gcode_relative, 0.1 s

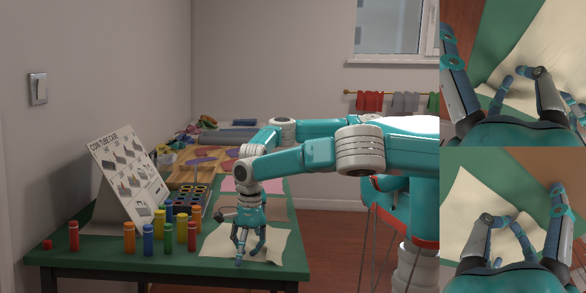R 515 -46 12, -1 0 -100, -91 41 1, 0, tips 0 -10 120, 76 0 122, 0 2 118, -75 0 122. L 550 138 13, -1 -1 -100, 91 -41 -1, 9, tips 0 15 123, 96 0 109, 0 -8 123, -96 0 109. Base. Camera 715 1148 481, -8 -98 -19, -100 8 1

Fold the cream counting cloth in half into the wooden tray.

T1 G91 G1 X0.7 Y0.0 Z2.1
T2 G91 G1 X0.0 Y0.0 Z0.0 A0.0 B0.0 C0.0 S19.1
T2 M100 (thumb) 0.0 10.9 0.3
T2 M100 (middle) 0.0 -15.6 -0.5
